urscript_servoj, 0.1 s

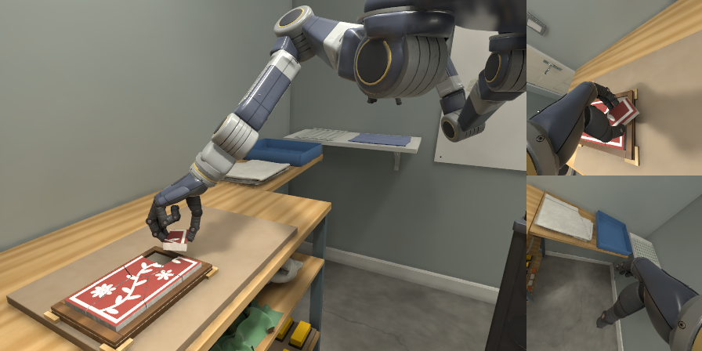R joints 43 62 -25 100 39 -114 8, 508 -327 1177, 0 0 -100, 100 0 0, 96, tips 15 -12 123, 21 106 124, 4 106 125, -13 107 122, -28 104 102. L joints -5 101 130 113 -24 -32 -100, 359 484 949, -4 9 -99, -56 -83 -6, 38, tips 15 -20 124, 24 -73 125, 6 -72 125, -10 -43 56, -22 -42 51. Torso joints 656. Base. Camera -235 653 1253, 81 -51 -29, -54 -84 0
servoj([0.7472, 1.0784, -0.4368, 1.7465, 0.6877, -1.9876, 0.1366]) # right
rq_move(0) # right
set_thumb([0.015, -0.012, 0.123]) # right
set_index([0.021, 0.106, 0.124]) # right
set_middle([0.004, 0.106, 0.125]) # right
set_ring([-0.013, 0.107, 0.122]) # right
set_little([-0.028, 0.104, 0.102]) # right
servoj([-0.0912, 1.7656, 2.2770, 1.9773, -0.4250, -0.5541, -1.7381]) # left
rq_move(155) # left
set_thumb([0.015, -0.020, 0.124]) # left
set_index([0.024, -0.073, 0.125]) # left
set_middle([0.006, -0.072, 0.125]) # left
set_ring([-0.010, -0.043, 0.056]) # left
set_little([-0.022, -0.042, 0.051]) # left
set_torso([0.656])
set_base([0.000, 0.000, 0.0000])

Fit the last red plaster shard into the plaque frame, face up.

servoj([-0.1283, 1.8031, 2.3331, 1.8788, -0.3009, -0.1662, -1.5692]) # left
rq_move(194) # left
set_thumb([0.016, -0.037, 0.120]) # left
set_index([0.023, -0.063, 0.123]) # left
set_middle([0.006, -0.063, 0.123]) # left
set_ring([-0.010, -0.044, 0.055]) # left
